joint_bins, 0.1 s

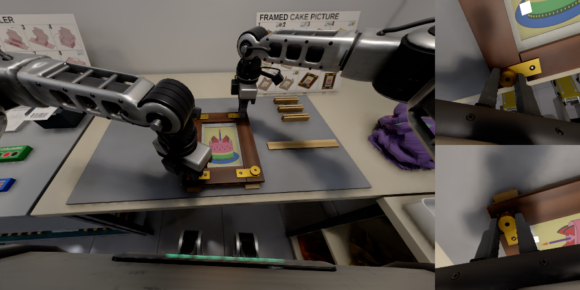R joints 93 16 -100 71 -84 83 -38, 524 -70 63, -1 0 -100, -100 -2 1, 23. L joints 90 32 -96 132 -93 86 -106, 279 79 63, -1 0 -100, -44 -90 1, 23. Torso joints 342. Base. Head 2 53. Camera 114 3 406, 60 2 -80, 4 -100 0

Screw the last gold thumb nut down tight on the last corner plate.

128 129 127 129 129 127 171 0 128 128 128 128 128 128 86 0 128 128 128 128 128 128
